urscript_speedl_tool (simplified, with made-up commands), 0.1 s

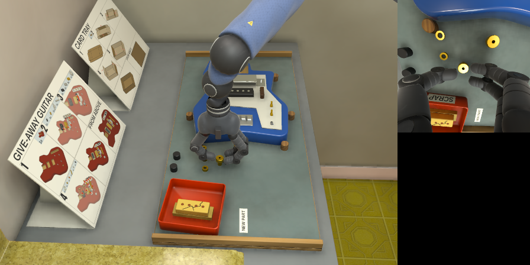R 21 870 850, 1 100 -1, 100 -1 -7, 23, tips 0 -24 158, 15 22 160, -15 21 160. Base. Camera 911, -3 67 74, 100 5 0

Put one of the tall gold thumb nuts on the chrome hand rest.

speedl(in_tool([-0.004, -0.007, 0.021, 0.00, 0.00, 0.00]), a=5)
rq_move(216)
set_thumb([0.000, 0.000, 0.000])
set_index([0.000, 0.000, 0.000])
set_middle([0.000, 0.000, 0.000])
set_base([0.000, 0.000, 0.00])
